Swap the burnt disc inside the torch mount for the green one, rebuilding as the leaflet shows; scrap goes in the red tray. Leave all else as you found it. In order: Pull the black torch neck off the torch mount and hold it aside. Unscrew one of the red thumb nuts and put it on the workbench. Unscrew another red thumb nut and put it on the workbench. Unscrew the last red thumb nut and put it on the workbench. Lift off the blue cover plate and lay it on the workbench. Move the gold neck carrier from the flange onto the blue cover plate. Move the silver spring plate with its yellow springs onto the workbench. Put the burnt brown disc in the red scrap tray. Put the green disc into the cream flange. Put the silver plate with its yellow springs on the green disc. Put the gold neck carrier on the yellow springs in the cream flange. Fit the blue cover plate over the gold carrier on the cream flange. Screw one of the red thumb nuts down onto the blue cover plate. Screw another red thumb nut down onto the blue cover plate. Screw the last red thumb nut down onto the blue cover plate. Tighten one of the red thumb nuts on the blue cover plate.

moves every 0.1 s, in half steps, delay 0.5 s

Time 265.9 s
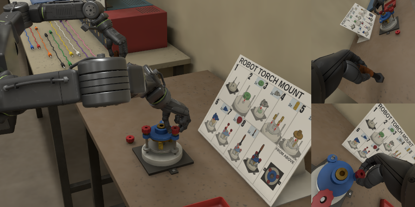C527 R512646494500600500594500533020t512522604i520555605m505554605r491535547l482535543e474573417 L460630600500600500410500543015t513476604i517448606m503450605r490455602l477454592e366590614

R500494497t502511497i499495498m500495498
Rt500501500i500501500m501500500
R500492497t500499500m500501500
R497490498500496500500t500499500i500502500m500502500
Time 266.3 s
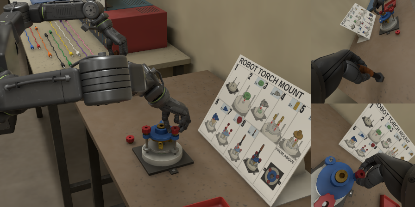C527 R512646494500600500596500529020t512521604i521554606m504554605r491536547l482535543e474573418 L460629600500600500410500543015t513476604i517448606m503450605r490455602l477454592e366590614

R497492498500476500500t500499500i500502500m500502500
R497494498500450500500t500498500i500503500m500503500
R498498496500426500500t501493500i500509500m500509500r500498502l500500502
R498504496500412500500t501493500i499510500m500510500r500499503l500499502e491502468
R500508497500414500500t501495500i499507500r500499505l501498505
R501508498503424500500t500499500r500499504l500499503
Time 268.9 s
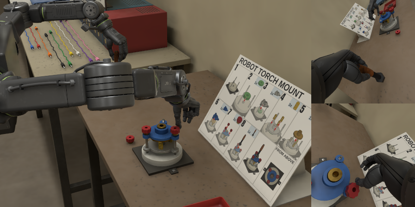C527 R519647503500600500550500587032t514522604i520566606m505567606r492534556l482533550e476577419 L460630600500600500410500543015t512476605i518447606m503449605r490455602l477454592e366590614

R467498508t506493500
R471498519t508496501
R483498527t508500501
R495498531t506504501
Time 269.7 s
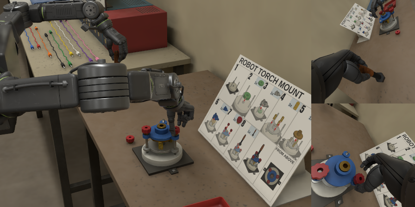C527 R513647498500600500550500587048t510506604i520566606m505567606r492534556l482533550e474575414 L460629599500600500410500543015t512476605i518447606m503449605r490455602l477454592e366590614

R529498487t492507499
R526500475t490503499 Lt503486496m500502499
R515502466t490499500
R503502462t492495500e493500475
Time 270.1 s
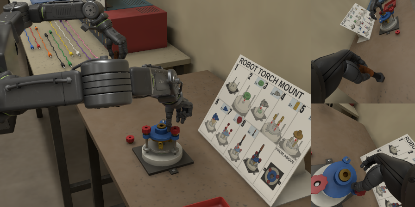C527 R513647503500600500550500587048t518505605i520566606m505567606r492534556l482533550e475575419 L460629600500600500410500543015t512476605i518447606m503449605r490455602l477454592e366590614

R488500466t495493501e494496478
R478498476t499493501e493490480
R471498489t502495501e493490485
R470498497t504497500e496490495
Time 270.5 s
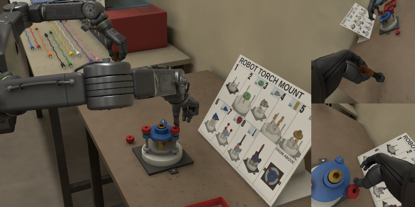C527 R518647503500600500550500587034t517520603i520566606m505567606r492534556l482533550e476577419 L460630600500600500410500543015t513476605i518447606m503449605r490455602l477454592e366590614

R470500507t506498500
R473498517t508499500
R480498527t509502501
R492498531t509505501
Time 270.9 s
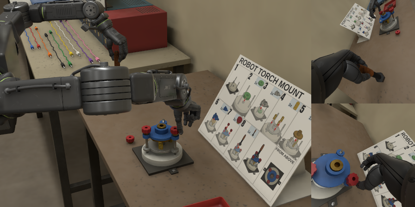C527 R518647497500600500550500587040t508514604i520566606m505567606r492534556l482533550e474577415 L460629599500600500410500543015t513476605i518447606m503449605r490455602l477454592e366590614

R507498530t506509500
R518498523t503511500
R526500512t499510500
R528500499t496507500
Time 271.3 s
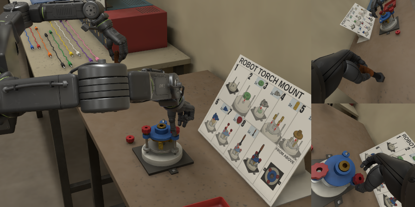C527 R513647498500600500550500587047t508507604i520566606m505567606r492534556l482533550e474575414 L460629599500600500410500543015t513476605i518447606m503449605r490455602l477454592e366590614

R528500486t494504500
R523500475t493500500
R514500468t492496500
R503500465t493493500e494498478
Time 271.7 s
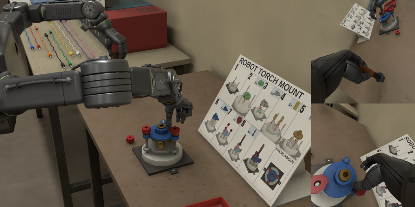C527 R513647503500600500550500587044t519510604i520566606m505567606r492534556l482533550e475575419 L460629600500600500410500543015t513476605i518447606m503449605r490455602l477454592e366590614

R489500467t494491500
R477500473t497489500
R469498485t500491500
R468498496t502493500
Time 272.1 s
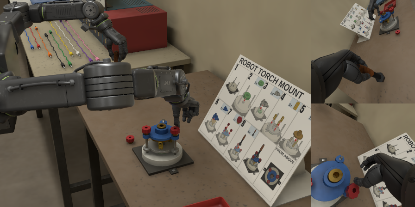C527 R518647503500600500550500587033t517521604i520566606m505567606r492534556l482533550e476577419 L460630600500600500410500543015t513476605i518447606m503449605r490455602l477454592e366590614

R471498509t504496501
R474498518t504499501
R476490522t505503501
R479482515t505506501
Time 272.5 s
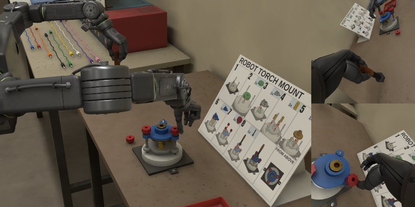C527 R518647498500600500550500587039t508514604i520566606m505567606r492534556l482533550e474576415 L460629599500600500410500543015t513476605i518447606m503449605r490455602l477454592e366590614

R492476484t504508500
R503476455t502507500e486490465
R509482454t499503500
hold
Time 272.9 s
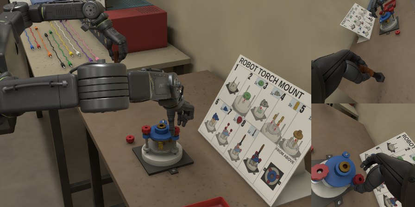C527 R513647498500600500550500587049t509504604i520566606m505567606r492534556l482533550e474575414 L460629599500600500410500543015t513476605i518447606m503449605r490455602l477454592e366590614

hold
hold
hold
R507514500
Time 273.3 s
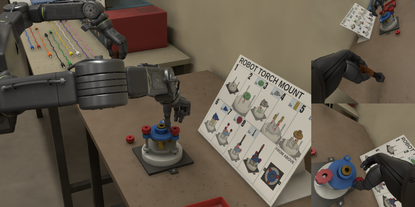C527 R511643498501600500550500587043t514511605i520566606m505567606r492534556l482533550e473573412 L460630600500600500410500543015t513476605i518447606m503449605r490455602l477454592e366590614

R514526501
R511526508
R501518516
R489506522
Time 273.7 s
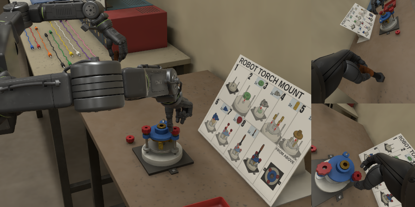C527 R512642495500600500550500587042t513512605i520566606m505567606r492534556l482533550e472572410 L460629600500600500410500543015t513476605i518447606m503449605r490455602l477454592e366590614

R482502524
R486500529
R495500531t504507500
R507498530t504510500
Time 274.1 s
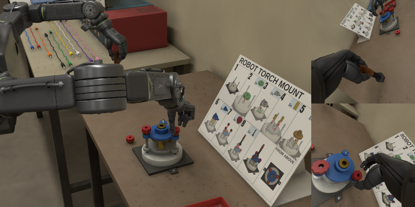C527 R514646495500600500550500587042t513512605i520566606m505567606r492534556l482533550e473575412 L460629600500600500410500543015t513476605i518447606m503449605r490455602l477454592e366590614

R518498523t502513499
R526498512t498514499 Li498514495m500501500
R531498498t495511499
R531500485t493506499e502508501
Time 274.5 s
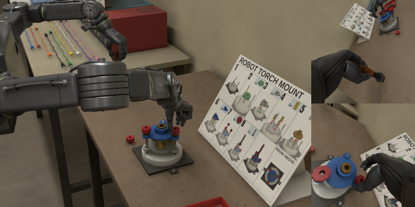C527 R512647499500600500550500587049t510505605i520566606m505567606r492534556l482533550e474575415 L460629599500600500410500543015t513476605i518447606m503449605r490455602l477454592e366590614

R523500475t495501500
R513498469t496497500
R501498468t497495501
R487498471t499493501
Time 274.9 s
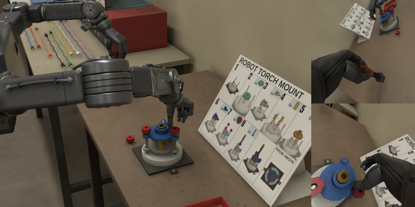C527 R514647504500600500550500587043t518511604i520566606m505567606r492534556l482533550e475576420 L460629600500600500410500543015t513476605i518447606m503449605r490455602l477454592e366590614

R478498476t500493501
R471498486t502494500
R468500496t504494500
R468498509t505496500
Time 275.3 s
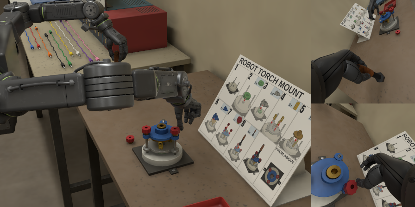C527 R519647502500600500550500587034t512520603i520566606m505567606r492534556l482533550e475577418 L460630600500600500410500543015t513476605i517447606m503449605r490455602l477454592e366590614

R473498520t507498501
R481498529t508501501e505490526
R492498531t508505501
R506498529t506508500 Lt501486496
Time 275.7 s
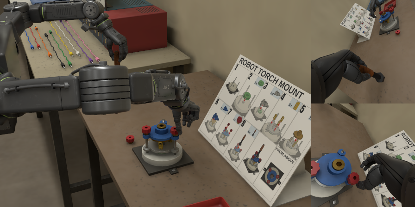C527 R517647497500600500550500587040t507514604i520566606m505567606r492534556l482533550e474576414 L460630600500600500410500543015t513476605i517447606m503449605r490455602l477454592e366590614

R518498523t503510500
R526500512t499510500
R530500500t496508500
R529500484t494505500
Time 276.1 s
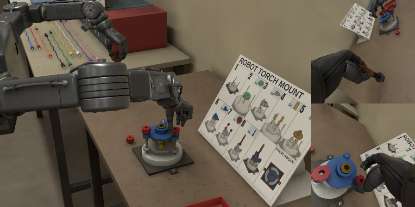C527 R513647498500600500550500587049t509505604i520566606m505567606r492534556l482533550e474575415 L460629599500600500410500543015t513476605i517447606m503449605r490455602l477454592e366590614

R523500475t492502500
R514500468t491498500
R503500465t492494500
R489500467t494491500
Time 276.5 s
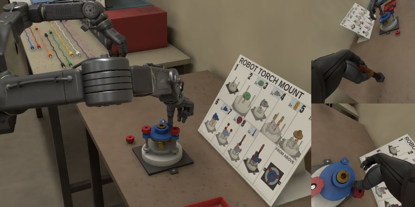C527 R514647504500600500550500587042t520512605i520566606m505567606r492534556l482533550e475575420 L460630600500600500410500543015t513476605i517447606m503449605r490455602l477454592e366590614

R477500473t497489500e493490480
R471498486t500492500 Lt500486496
R468498496t502494500
R470498510
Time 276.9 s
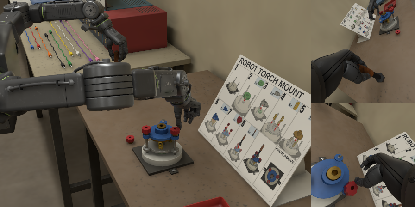C527 R519647502500600500550500587032t515521604i520566606m505567606r492534556l482533550e475577418 L460630600500600500410500543015t513476605i517447606m503449605r490455602l477454592e366590614

R473498517t505499501
R476490522t505502501
R481482516t507505501
R492476487t505507501
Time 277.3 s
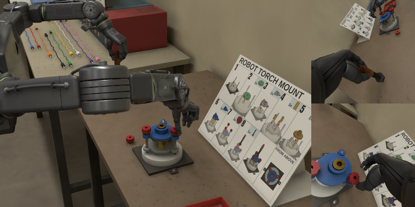C527 R517647497500600500550500587042t508512604i520566606m505567606r492534556l482533550e474576414 L460629599500600500410500543015t513476605i517447606m503449605r490455602l477454592e366590614

R504474458t503507500
R507482453t499503500e488496466
hold
R500498490
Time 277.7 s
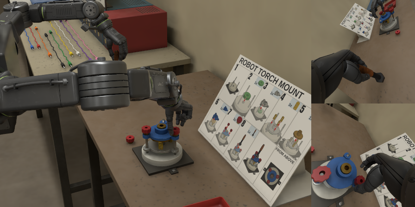C527 R512647499500600500550500587049t508504604i520566606m505567606r492534556l482533550e474574415 L460629599500600500410500543015t511476605i517447606m503449605r490455602l477454592e366590614

hold
hold
hold
Lt503486496
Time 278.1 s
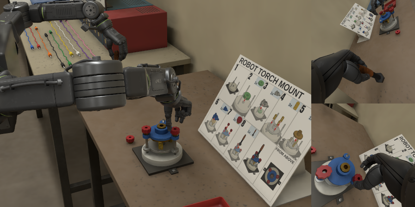C527 R512643495501600500550500587042t515512605i520566606m505567606r492534556l482533550e472573410 L460630600500600500410500543015t511476604i517447606m503449605r490455602l477454592e366590614

R490496503500502500500t500496500i500504500m501504500
R477492515500506500500
R454484533500510500500
R430478551500514500500
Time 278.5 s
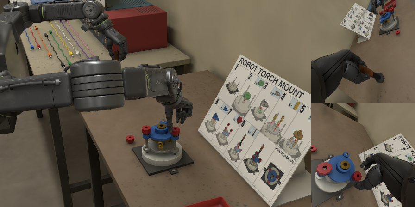C527 R512643495500600500550500587042t513512605i520566606m505567606r492534556l482533550e472572410 L460630600500600500410500543015t511476604i517447606m503449605r490455602l477454592e366590614

R413484565500516500500
R404500573500518500500
R406528575502520501500e519506576
R413558568502520501500e524530582
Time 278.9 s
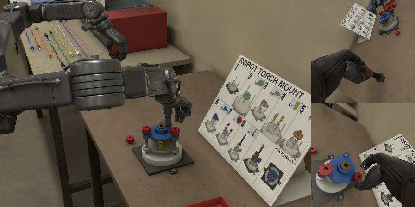C527 R511642495500600500551500586046t513510605i520568606m505569606r492534556l482533550e472571411 L460629599500600500410500543015t512476605i517447606m503449605r490455602l477454592e366590614

R421578561502516501500e524550585
R425586554503514500500
R437584545503512500500
R451574533503510500500
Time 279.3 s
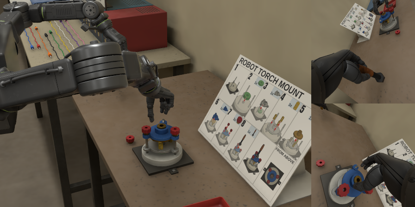C527 R497640506500600499559500581049t513508605i520570606m506570606r492534556l482533550e473567418 L460629600500600500410500543015t512476605i517447606m503449605r490455602l477454592e366590614

R467562521
R481554509500504500500e503542530
R492540501
hold
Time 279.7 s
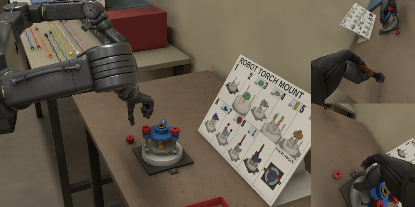C527 R483652518500600499567501574049t513508605i520570606m506570606r492534556l482533550e477574433 L460630600500600500410500543015t512476605i517447606m503449605r490455602l477454592e366590614

R498506499
hold
hold
hold
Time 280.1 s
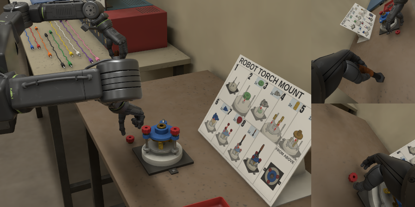C527 R476664523500600500571500571049t513508605i520570606m506570606r492534556l482533550e478585442 L460629600500600500410500543015t512476605i517447606m503449605r490455602l477454592e366590614

R498506496t500505500i500495500m500495500
R498512496
R497518498t500505500m500494500
R497518498t500504500i500495500m500494500
R497518498t500504500i500494500m500494500
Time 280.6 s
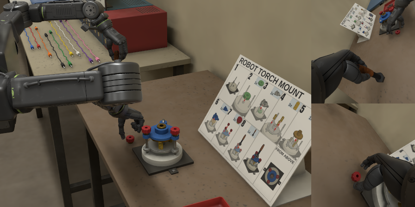C527 R476667524500600500571500570049t513508605i520570606m506570606r492534556l482533550e479587443 L460630600500600500410500543015t512476605i517447606m503449605r490455602l477454592e366589614

R497516498t500504500i500494500m500494500
Rt500504500i500494500m500494500
R498504499t500505500i500494500m500494500
R500500497t499505500i500494500m500494500
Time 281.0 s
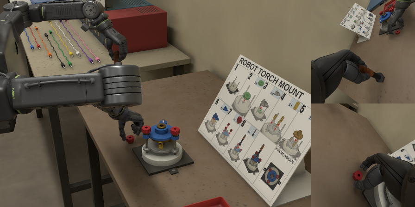C527 R476669524500600500571500570039t513513605i520565606m506565606r492534556l482533550e479588443 L460629600500600500410500543015t512476605i517447606m503449605r490455602l477454592e366589614

Rt499505500i500494500m500493500
Rt500505499i500497499m499497498
Rt501514497i499494498m499494497r500500498l500500498
Rt502522493i498492497m499491495l501500498
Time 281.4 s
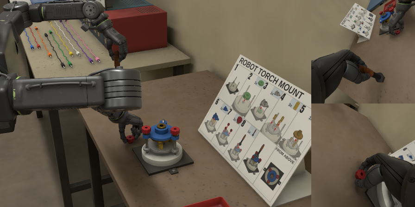C527 R475672524500600500571500570027t513518605i520558606m506557606r492534556l482533550e479591444 L460629600500600500410500543015t512476605i517447606m503449605r490455602l477454592e366589614

Rt502523493i498490497r500500497 Lt501486496
Rt502523492i498488496m500488495l501500498
Rt502522493r500500498
Rr500500498l500500498
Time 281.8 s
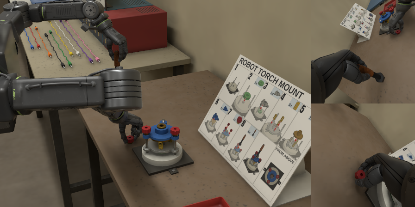C527 R475672523500600500571500570022t512519605i520554606m505554606r492534556l482533550e479591443 L460629600500600500410500543015t512476605i517447606m503449605r490455602l477454592e366589614

Rr500500498l500500498
hold
Rr500500498l500501498
hold
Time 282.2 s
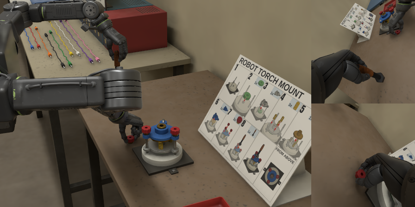C527 R475672523500600500571500570020t513521604i520554606m505553605r492534553l483533547e479591443 L460629600500600500410500543015t512476605i517447606m503449605r490455602l477454592e366589614

R498496499
R498482499r500501498l500501499
R500466497501498498500e500470497
R509450494501494498500
R520442490500486500500
R540434482499470502500
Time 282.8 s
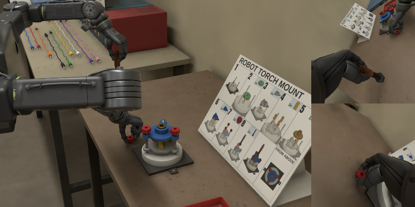C527 R475672523500600500571500570020t513521605i520554605m505553605r492534549l482534544e479591443 L460629600500600500410500543015t512476605i517447606m503449605r490455602l477454592e366589614

R558428475499452502500
R573424472499442502500r500501499l500500499e482410454
R579420471502438501500e480422460
R581418475503442500500e488470452
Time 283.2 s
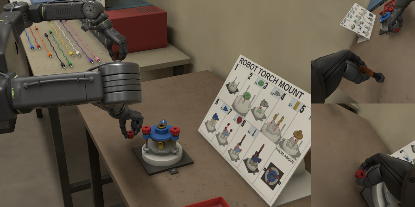C527 R476666523500600500569500572020t513521605i520554605m505553605r492535548l482535543e479587443 L460630600500600500410500543015t512476605i517447606m503449605r490455602l477454592e366590614

R577422477504446498500e501524444
R565440479503452500500e508554452
R550464480502456501500
R532492484502468501500
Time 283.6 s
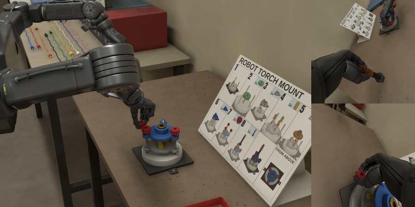C527 R487654519499600498546502589020t513521605i520554605m505553605r492535547l482535543e477574435 L460630599500600500410500543015t512476605i517447606m503449605r490455602l477454592e366590614

R517514490
R506520495
R500514497
hold
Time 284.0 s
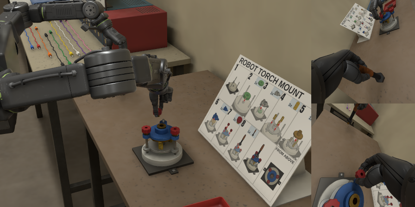C527 R500642516500600500516500599020t513521605i520554605m505553605r492535547l482535542e476573426 L460629600500600500410500543015t512476605i517447606m503449605r490455602l477454592e366590614

hold
hold
hold
R498500499
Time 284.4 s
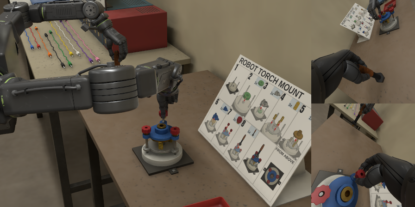C527 R504643514500600500505500600020t513521605i520554605m505553605r492535547l482535542e477580424 L460630600500600500410500543015t512476605i517447606m503449605r490455602l477454592e366590614

R498502499
R500504497
R500504497
R500506497m499489496r499501500
R498506499
R497506498
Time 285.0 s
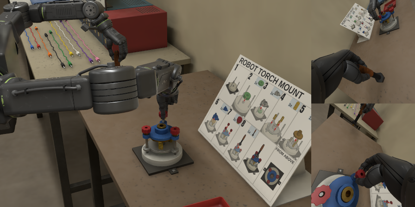C527 R504644514500600500505500600020t513521605i520554605m505553605r492535547l482535542e477581424 L460629600500600500410500543015t512476605i517447606m503449605r490455602l477454592e366590614

R497506498
R498504496
R500504497
R500504497
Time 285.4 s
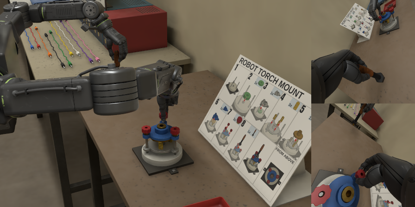C527 R504645514500600500505500600020t513521605i520554605m505553606r491536547l482535542e477581424 L460629600500600500410500543015t512476605i517447606m503449605r490455602l477454592e366590614

hold
hold
R500502497498534499500
R500502497498568499500e485410527
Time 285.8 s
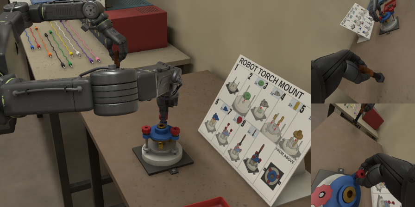C527 R504646515500600500505500600020t513521605i520554606m505553606r491536547l481535542e477582425 L460630600500600500410500543015t512476605i517447606m503449605r490455602l477454592e366590614

R498500496500588500500e482398539
R496502495502588501500e489442529 Lt503486496i501513495
R498502496502590501500e499490519
R499502494501594498500
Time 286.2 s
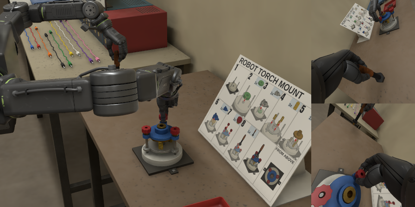C527 R504647515500600500506500600020t513521605i520554605m505553606r491536547l481535542e478582425 L460629600500600500410500543015t512476605i517447606m503449605r490455602l477454592e366590614

R499500494501598498500
R498496496500598497500e503502557
R498494496501576498500
R498492496498542499500
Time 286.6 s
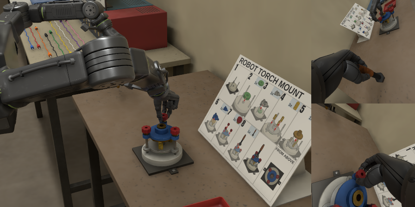C527 R503647515499600499554501584020t512521605i520554605m505553606r491536547l481535542e475569429 L460630600500600500410500543015t512476605i518448606m503449605r490455602l477454592e366590614

R498492496500516500500
hold
hold
Rt501520494m500490496
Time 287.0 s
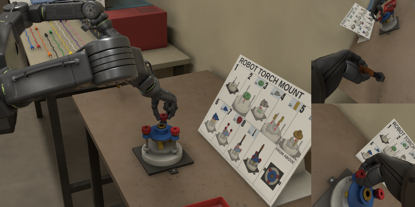C527 R504646514500600500592500540020t513521605i520554605m505553606r491536547l481535542e476570434 L460629600500600500410500543015t512476605i519448606m503449605r490455602l477454592e366590614

R498492496t500509498i499495499m500495498 Lt504486496i498512496
R498490496t500499500i500501500m500501500
R498490496500496500500t500499500
R497490498500472500500t500499500i500501500m500502500
